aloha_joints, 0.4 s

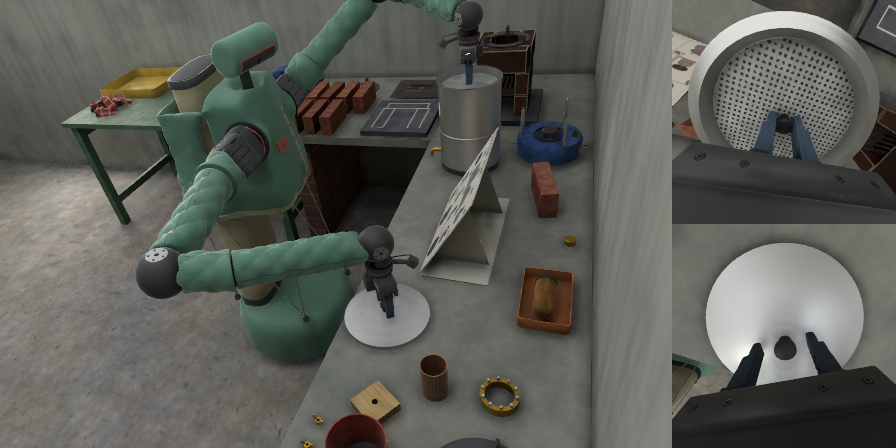R joints 118 86 -124 115 -91 83 -2, 601 -574 41, 0 0 -100, 52 -85 0, 60. L joints 134 40 -124 100 121 -83 48, 767 222 326, 0 1 -100, 0 100 1, 21. Torso joints 468. Camera 884 -1464 1002, -31 75 -58, 95 27 -17
[2.331, 0.705, -2.160, 1.738, 2.106, -1.450, 0.831, 0.19, 2.056, 1.498, -2.164, 2.016, -1.597, 1.454, -0.043, 0.54, 0.468]

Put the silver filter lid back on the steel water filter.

[2.330, 0.704, -2.161, 1.738, 2.105, -1.449, 0.831, 0.55, 2.052, 1.498, -2.164, 2.013, -1.594, 1.447, -0.045, 0.18, 0.468]
